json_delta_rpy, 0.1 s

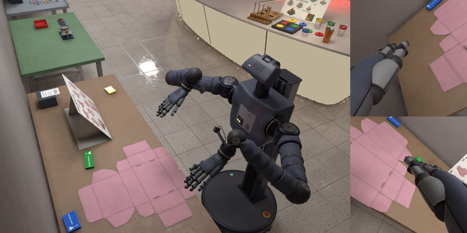R 433 -182 1071, 0 0 -100, 100 0 0, 31, tips 61 101 76, 26 142 99, 5 151 104, -17 139 104, -38 119 90. L 524 241 1060, 0 0 -100, -100 0 0, 30, tips 55 -104 74, 27 -143 97, 5 -153 102, -18 -145 97, -39 -121 88. Base. Camera 1040 853 2045, -38 -67 -64, -88 48 3

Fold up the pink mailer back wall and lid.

{"right": {"position": {"x": 2.6, "y": -1.5, "z": -2.2}, "rotation": {"roll": 0.0, "pitch": 0.3, "yaw": 0.5}, "grip": 0.30}, "left": {"position": {"x": 1.4, "y": -0.6, "z": -2.8}, "rotation": {"roll": 0.0, "pitch": 0.3, "yaw": -0.5}}}
